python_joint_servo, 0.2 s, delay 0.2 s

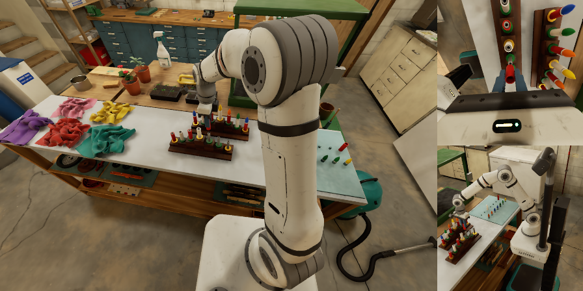R joints -30 24 100 0 57 -56, 512 264 208, 0 0 -100, 100 -7 0, 19. Torso joints 562. Base. Camera -2 158 707, 62 7 -78, 11 -99 0
arm.servo_j([-0.527, 0.413, 1.743, 0.005, 0.988, -0.972])
arm.gripper.move(0.019)
torso.move(0.562)
base.move(0.000, 0.000, 0.000)

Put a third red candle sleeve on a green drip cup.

arm.servo_j([-0.526, 0.462, 1.784, 0.005, 0.897, -0.975])
arm.gripper.move(0.000)
